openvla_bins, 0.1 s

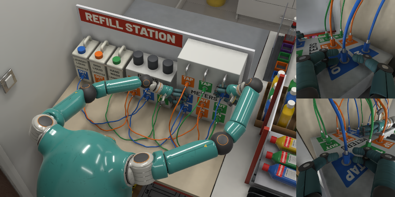R 351 -5 1772, -43 21 88, -77 -59 -23, 29, tips 0 -24 130, 12 23 131, -12 23 131. L 190 16 1921, 87 44 24, -41 34 85, 30, tips 0 24 129, 12 -23 130, -12 -23 130. Base. Camera 1623, -3 -64 -77

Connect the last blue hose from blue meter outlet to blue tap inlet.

130 133 125 128 130 128 60 128 128 128 128 128 128 128 128 128 121 128 124 129 127 126 60 128 128 128 128 128 128 128 128 128 128 128 128
